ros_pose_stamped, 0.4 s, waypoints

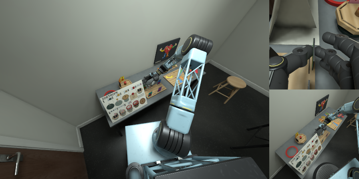R 646 -28 119, -29 76 -58, 93 36 0, 0, tips 0 -12 176, 30 24 178, 0 8 177, -30 24 178. Camera 13 192 918, 59 -8 -81, -14 -99 0
pose: {position: {x: 0.6461, y: -0.0284, z: 0.1194}, orientation: {x: -0.504, y: -0.733, z: -0.259, w: 0.376}}
gripper: {position: 0.0000}
thumb: {thumb_x: 0.0000, thumb_y: -0.0122, thumb_z: 0.1757}
index: {index_x: 0.0303, index_y: 0.0237, index_z: 0.1781}
middle: {middle_x: 0.0000, middle_y: 0.0085, middle_z: 0.1768}
ring: {ring_x: -0.0303, ring_y: 0.0239, ring_z: 0.1779}

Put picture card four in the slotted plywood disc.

pose: {position: {x: 0.7470, y: 0.0812, z: 0.1686}, orientation: {x: -0.662, y: -0.613, z: -0.313, w: 0.296}}
thumb: {thumb_x: 0.0000, thumb_y: -0.0009, thumb_z: 0.1708}
index: {index_x: 0.0303, index_y: 0.0236, index_z: 0.1781}
middle: {middle_x: 0.0000, middle_y: -0.0073, middle_z: 0.1688}
ring: {ring_x: -0.0303, ring_y: 0.0247, ring_z: 0.1779}
